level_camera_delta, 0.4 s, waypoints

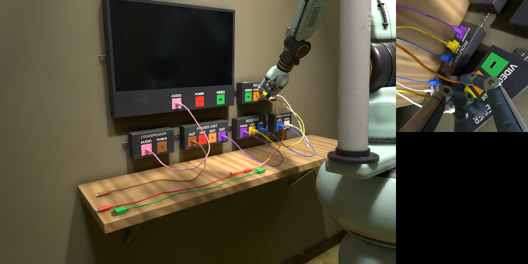R 281 135 1243, -32 81 49, -45 -58 68, 14, tips 0 28 102, 8 -1 141, -8 0 142. Base. Camera 1171, 0 22 98, 100 1 0

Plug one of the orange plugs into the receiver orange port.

R497500503500500500502t500500500i483498490m518497489 B500500500
